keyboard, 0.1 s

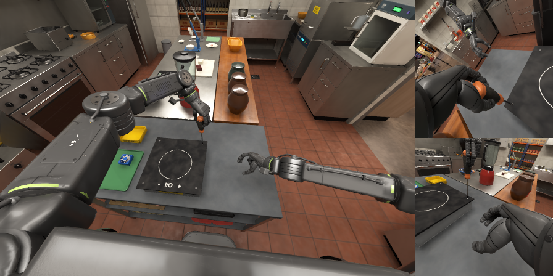R 151 548 275, -52 85 -8, -15 -1 99, 44, tips 12 11 104, 20 67 105, 5 68 105, -8 34 55, -18 33 50. L -29 467 459, -1 100 0, -86 -1 51, 26, tips 14 -18 104, 20 -57 105, 6 -57 105, -9 -36 47, -18 -35 43. Base. Head 6 52. Camera 721, 0 78 62, 100 0 0

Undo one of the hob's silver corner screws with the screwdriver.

L> q3 x15
